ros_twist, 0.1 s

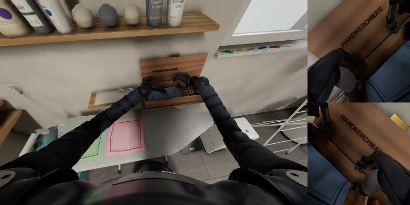R 679 -168 1068, 34 18 -92, 82 43 38, 30, tips 15 24 124, 24 69 126, 6 70 125, -10 40 66, -22 39 59. L 648 11 1068, 38 -6 -92, -91 13 -39, 30, tips 14 -24 124, 24 -69 125, 7 -70 125, -10 -40 66, -22 -39 60. Base. Head 0 54. Camera 123 0 1602, 58 0 -81, 0 -100 0

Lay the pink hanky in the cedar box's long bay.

right_twist: {linear: {x: -0.065, y: -0.005, z: 0.089}, angular: {x: -0.10, y: 0.15, z: 0.00}}
right_gripper: {position: 0.035}
right_thumb: {thumb_x: 0.000, thumb_y: 0.036, thumb_z: 0.000}
right_index: {index_x: 0.000, index_y: -0.028, index_z: 0.000}
right_middle: {middle_x: 0.000, middle_y: -0.028, middle_z: 0.000}
right_ring: {ring_x: 0.000, ring_y: 0.000, ring_z: 0.000}
right_little: {little_x: 0.000, little_y: 0.000, little_z: 0.000}
left_twist: {linear: {x: -0.060, y: -0.006, z: 0.079}, angular: {x: 0.05, y: 0.24, z: 0.00}}
left_gripper: {position: 0.035}
left_thumb: {thumb_x: -0.001, thumb_y: -0.038, thumb_z: 0.000}
left_index: {index_x: 0.000, index_y: 0.028, index_z: 0.000}
left_middle: {middle_x: 0.000, middle_y: 0.038, middle_z: 0.000}
left_ring: {ring_x: 0.000, ring_y: 0.000, ring_z: 0.000}
left_little: {little_x: 0.000, little_y: 0.000, little_z: 0.000}
cmd_vel: {linear: {x: 0.000, y: 0.000}, angular: {z: 0.00}}
head: {pan: 0.00, tilt: 0.00}
